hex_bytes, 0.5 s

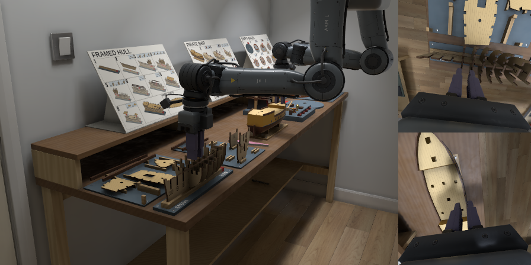R 340 334 1614, 0 100 -1, 86 0 -51, 16. L -13 351 995, -2 100 0, 55 1 84, 16. Base. Camera 1277, 0 28 96, 100 1 0

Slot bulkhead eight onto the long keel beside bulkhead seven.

800800800800800800D45899C2D76F7F07F6C42D39800800800
